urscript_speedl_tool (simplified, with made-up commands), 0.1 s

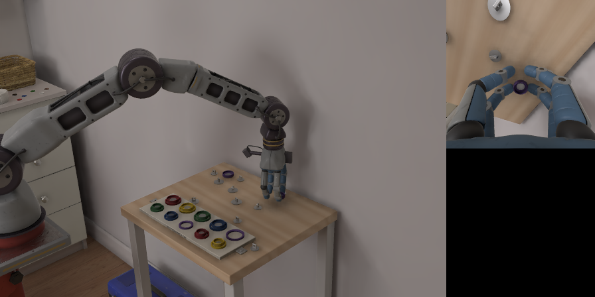R 113 802 1452, 1 100 1, 31 -1 95, 14, tips 18 -16 145, 18 14 145, -18 20 146, -18 -20 147. Base. Camera 1634, -2 41 91, 100 5 0

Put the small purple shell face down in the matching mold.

speedl(in_tool([0.132, -0.118, -0.058, 0.00, -0.01, 0.12]), a=5)
rq_move(228)
set_thumb([0.000, 0.000, 0.000])
set_index([0.000, 0.000, 0.000])
set_middle([0.000, 0.000, 0.000])
set_ring([0.000, 0.000, 0.000])
set_base([0.000, 0.000, 0.00])
